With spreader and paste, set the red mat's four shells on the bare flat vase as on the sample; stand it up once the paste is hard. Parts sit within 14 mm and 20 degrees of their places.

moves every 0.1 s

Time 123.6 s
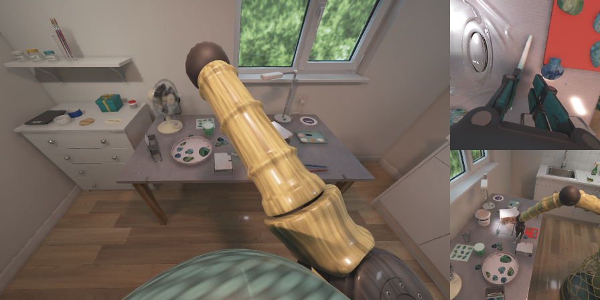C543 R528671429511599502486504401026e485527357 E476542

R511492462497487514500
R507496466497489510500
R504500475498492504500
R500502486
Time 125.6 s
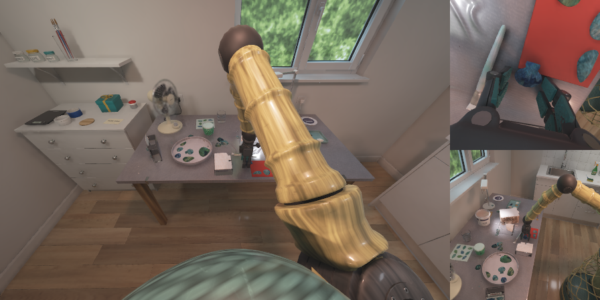C543 R531680417500600500500500400060e507519362 E476542

hold
R500502500500500500490
R500502500500500501490
R500502499500500501482
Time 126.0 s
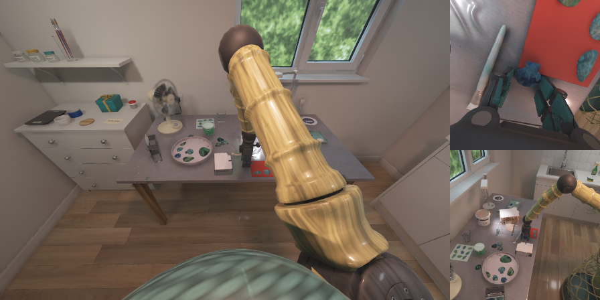C543 R531680417500600500500500400051e507519362 E476542

R500503499
hold
hold
R500504500500500500492
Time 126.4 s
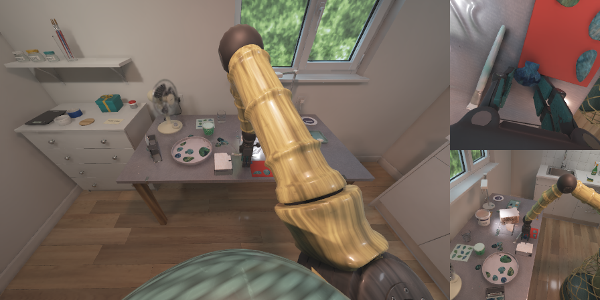C543 R531680417500600500500500400048e507519362 E476542

hold
hold
R500493500
R500482500
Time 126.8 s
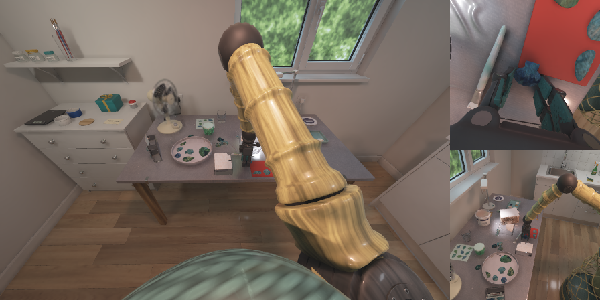C543 R531678416500600500500500400047e506518361 E476542

R499471500
R498465499500499500500e492477484
R496464497500495500500e492476482
R493466496500490500500
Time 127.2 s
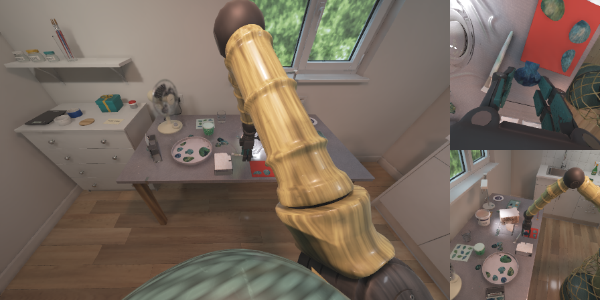C543 R530664416500600500505500400047e504508355 E476542

R487475492500480500500
R480485488500471500500
R475493485500463500500
R471496483500457500500
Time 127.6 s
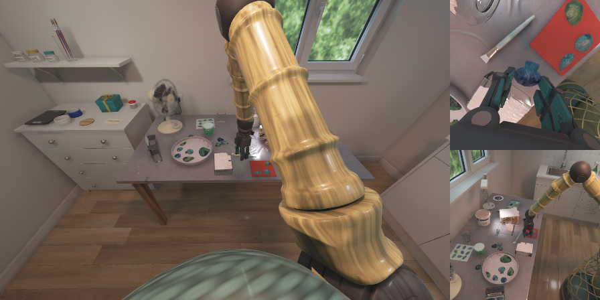C543 R521658411500600500550500414047e506499349 E476542

R470497482500455500500
R470498482500456500500
R470501481500456500500
R471503483500457500500
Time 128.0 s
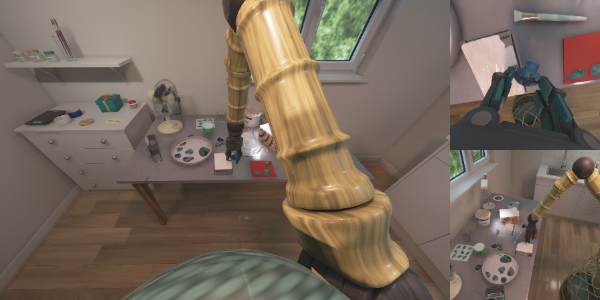C543 R510657404500600501590500456047e509495347 E476542

R475504484499462500500
R479503487500469500500
R485502491500478501500
R491501494500486501500
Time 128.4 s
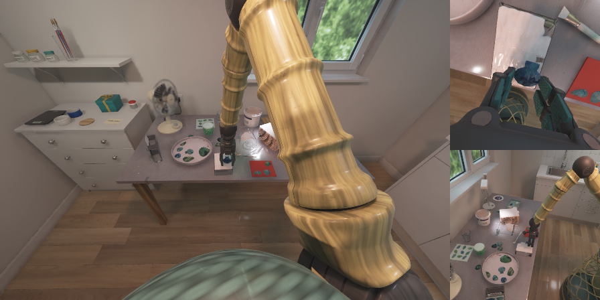C543 R501659399500600500600500502047e511494346 E476542

R496500497500493500500
R498500499500498500500
hold
hold
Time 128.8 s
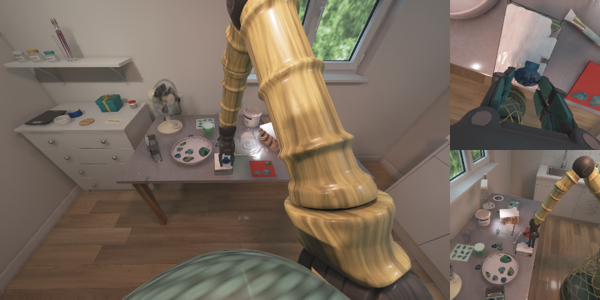C543 R500659398500600500600500508047e511494346 E476542

R503505500
R505511499500501500500
R504513499
R502512500
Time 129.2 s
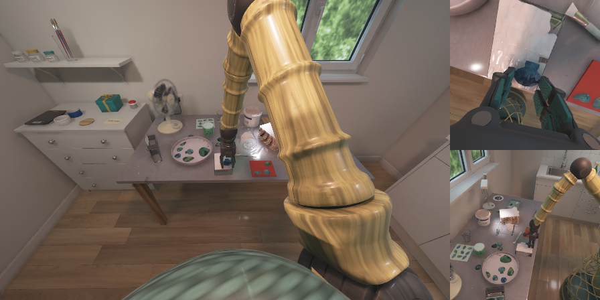C543 R501663398500600500600500507047e512496349 E476542

R501509500
R500508500
R500505500
hold
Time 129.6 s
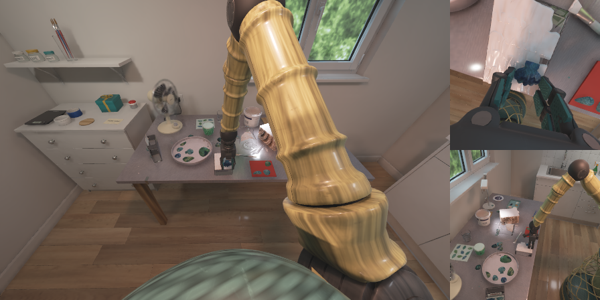C543 R501666398500600500600500507047e512499351 E476542

hold
hold
R500500499500500500510
R500500500500500500509
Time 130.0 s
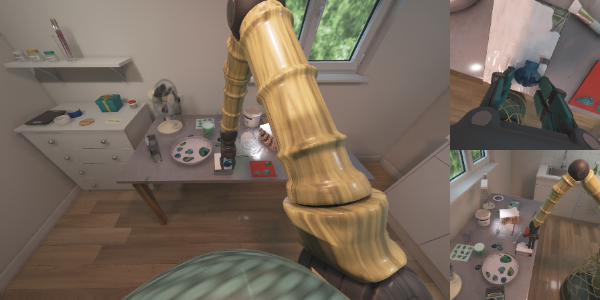C543 R501666398500600500600500507055e512499351 E476542

hold
hold
hold
hold
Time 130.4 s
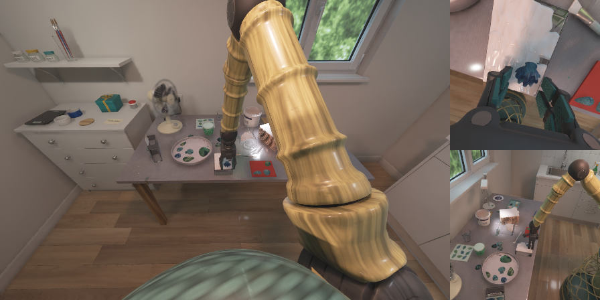C543 R501666398500600500600500507057e512499351 E476542

R500496499
R500489499
R499486502
R499488507
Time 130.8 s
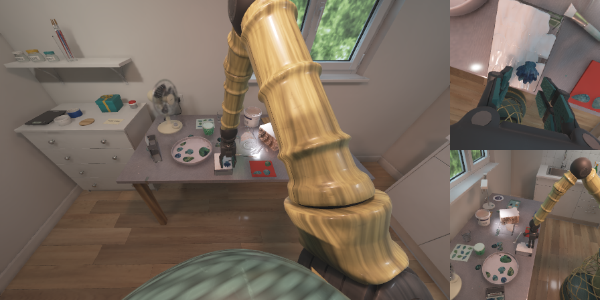C543 R501662399500600500600500507056e512496349 E476542

R498493511
R498497513
R499499511
hold
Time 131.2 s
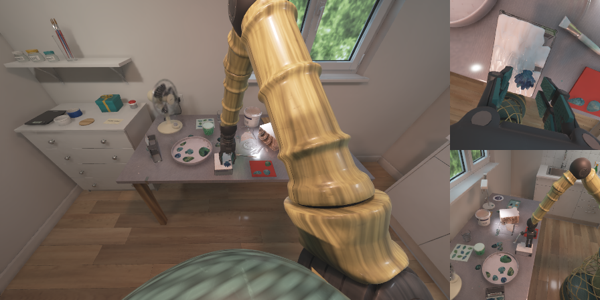C543 R501661403500600500600500507056e512497349 E476542

hold
hold
R499500500500500500460
R499500500500500500460
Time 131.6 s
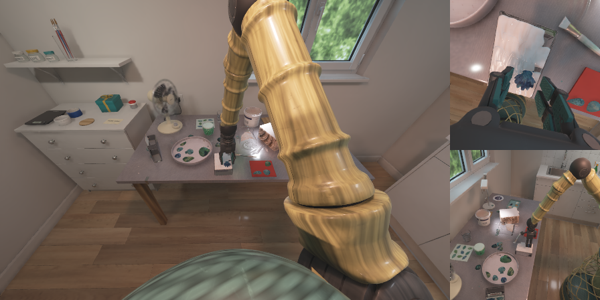C543 R501661403500600500600500507045e512497349 E476542

R500500500500500500460
R500500499500500500466
hold
hold
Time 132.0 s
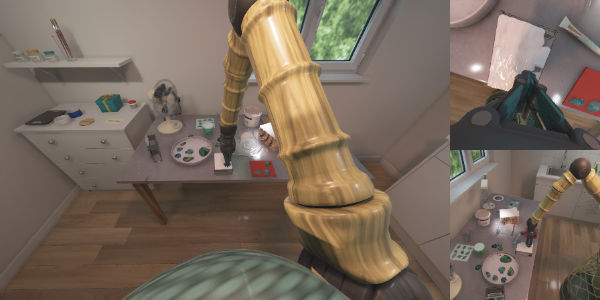C543 R501661403500600500600500507000e512497349 E476542

R500500500
R500501500
R500502500
hold
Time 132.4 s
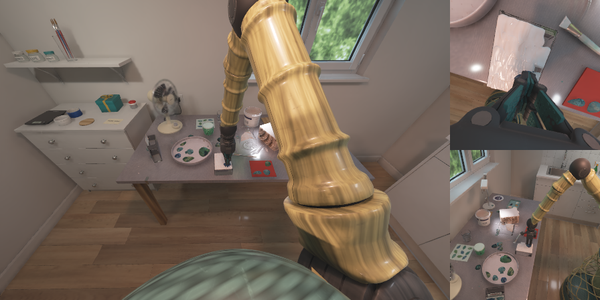C543 R501662403500600500600500507000e512497350 E476542

hold
hold
R500503500
R500505500
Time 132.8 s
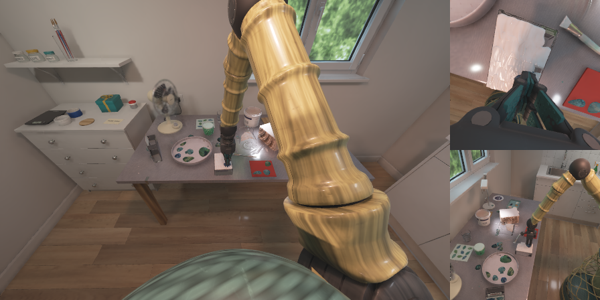C543 R501663404500600500600500507000e512498350 E476542

R500507500
R500506500
R500506499
R499505499
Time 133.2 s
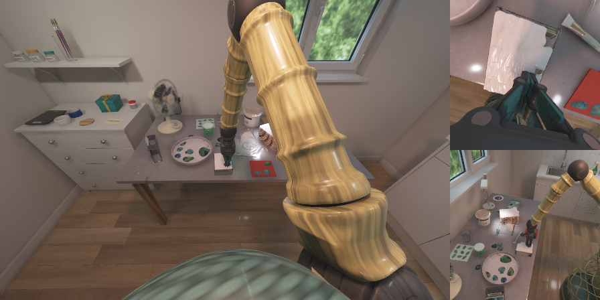C543 R501665404500600500600500507000e512500352 E476542

R499504499
hold
R500504499
hold
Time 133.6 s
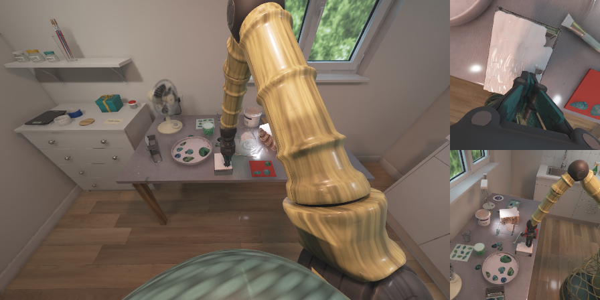C543 R501665404500600500600500507000e512500352 E476542

hold
hold
hold
R500497499
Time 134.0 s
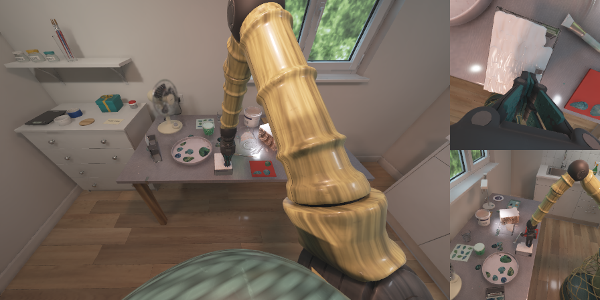C543 R501665404500600500600500507000e512500352 E476542

R501491499
R502486500
R502485500
R501491500
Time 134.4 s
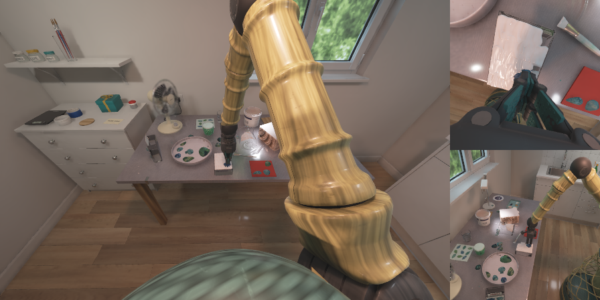C543 R502659403500600500600500507000e513496349 E476542

hold
R499500500
hold
hold
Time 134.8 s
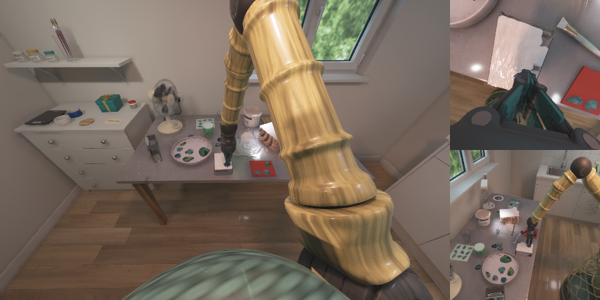C543 R502659403500600500600500507000e513496349 E476542

hold
R507499500500505500540
R516499499500511500540
R527497497500519500540
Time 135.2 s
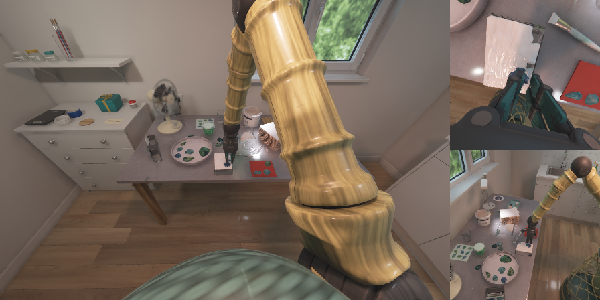C543 R506659403500600500600500496026e514495348 E476542

R537497496500526500540
R546498495500532500500
R553500494500536500500
R556505494499536499500
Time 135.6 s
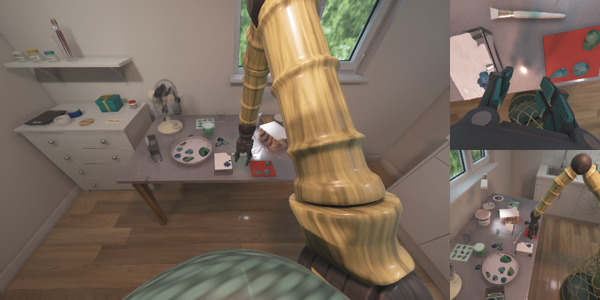C543 R523658401499600500590501456054e521493348 E476542

R557510494499535499500
R557515494500533499500
R555517495500531500500
R551516495500528500500
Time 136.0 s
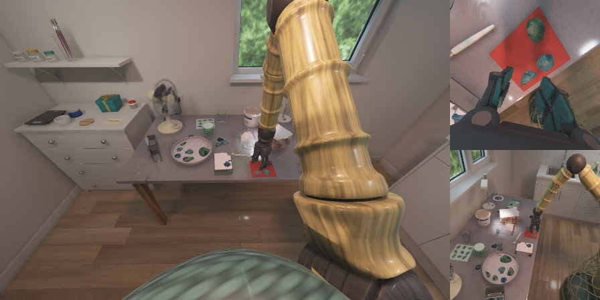C543 R550665398499600500553500415054e532496353 E476542

R542514495500523499500
R531510496500517499500
R519506498500511499500
R509502499500506499500
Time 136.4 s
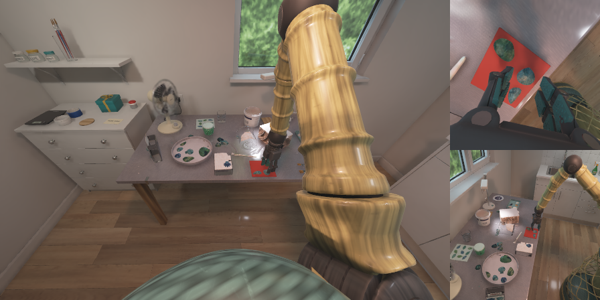C543 R562669396500600500533500405054e540500357 E476542

R503500499
R500499499500500500500
hold
R500502500
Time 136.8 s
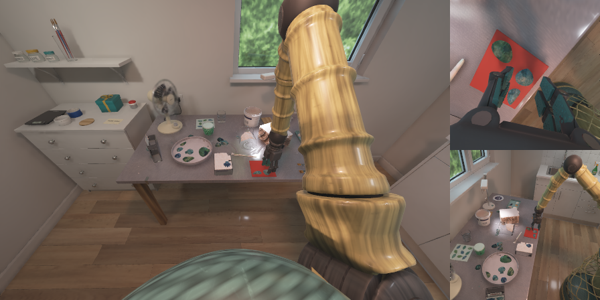C543 R563669396500600500531500405054e541500357 E476542

R499509500500501500500
R500517500500502500500
R500520501
R500519500500501500500
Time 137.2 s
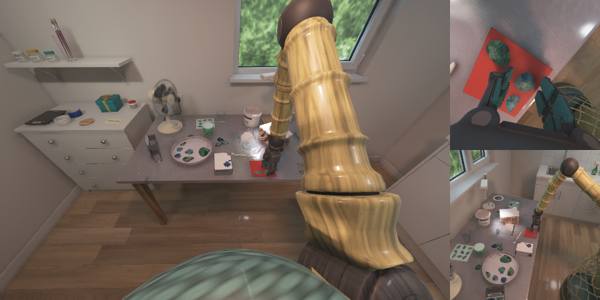C543 R563676397500600500529500404054e542505360 E476542

R500514499
R500509499
R500505500
hold
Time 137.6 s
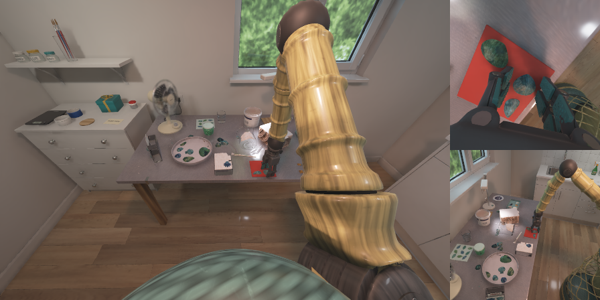C543 R563679397500600500529500404055e543508363 E476542

hold
R500505500500500500490
R500505500500500500490
R500505500500500501490
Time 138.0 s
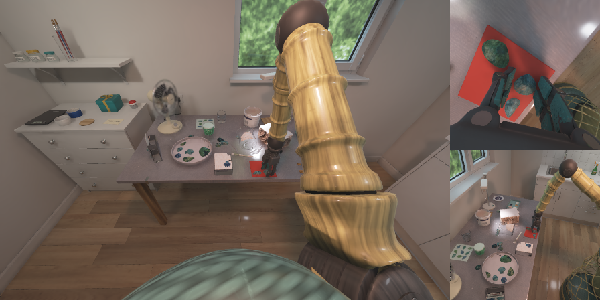C543 R563678397500600500529500404047e542508362 E476542

R500506500500500501490
R500506500500500500490
hold
R500506500500500501493
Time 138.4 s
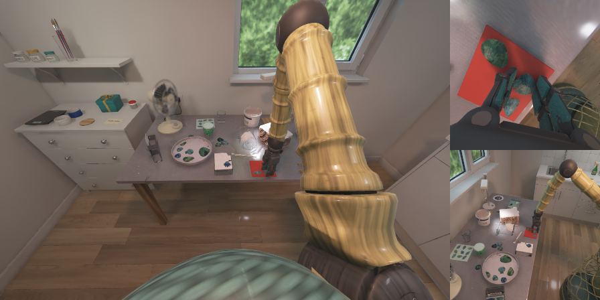C543 R563678397500600500529500404041e543508362 E476542

hold
hold
R499496500
R499484500
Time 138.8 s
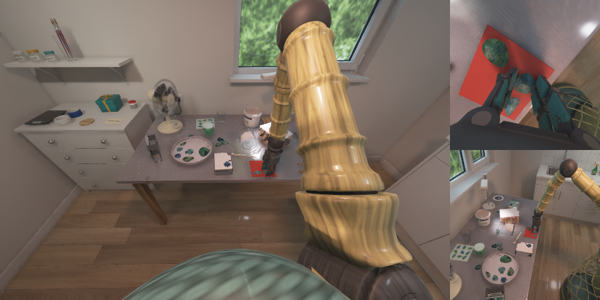C543 R563677396500600500529500404038e543507361 E476542

R500472500
R498465499500499500500
R497477499
hold
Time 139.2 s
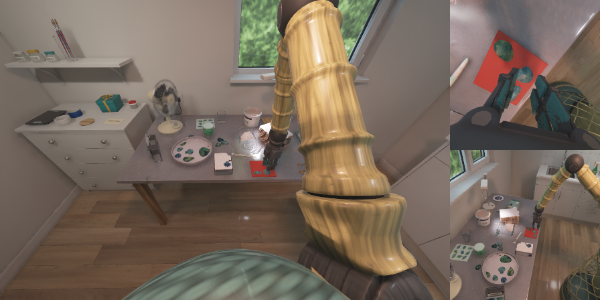C543 R562666397500600500529500404034e540499356 E476542

hold
hold
hold
R499499499500495500522
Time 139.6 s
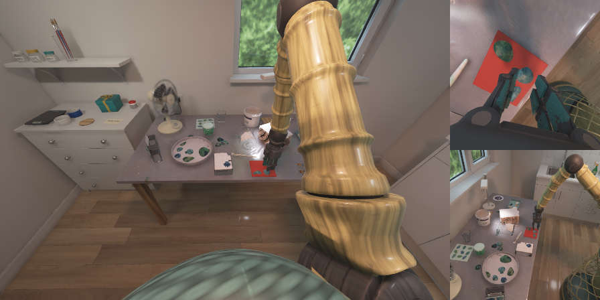C543 R562666397500600500530500405034e539499356 E476542

R500501500500489500500
R501502500500481500500
R501502500500475500500
R501502500501467500500
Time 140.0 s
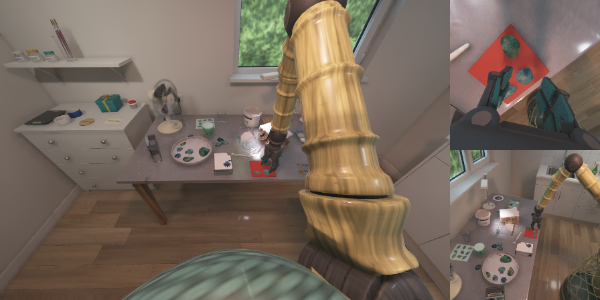C543 R563667397500600499558500419056e544499355 E476542

R501503500501460500500
R502505499500454500500
R502505500500451500500
R501504500501454500500
